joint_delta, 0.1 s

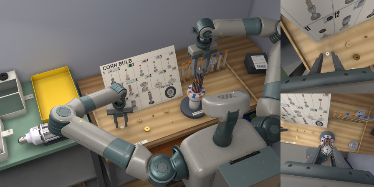R joints 128 37 -102 111 -58 91 -108, 499 -166 301, 0 -1 -100, -1 -100 1, 51. L joints 109 46 -120 117 94 -69 52, 534 247 36, 0 0 -100, -27 -96 0, 37. Torso joints 570. Base. Camera -465 514 1468, 61 -23 -76, -38 -93 -2

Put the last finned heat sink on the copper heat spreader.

R496502499506496496503490 B500500500
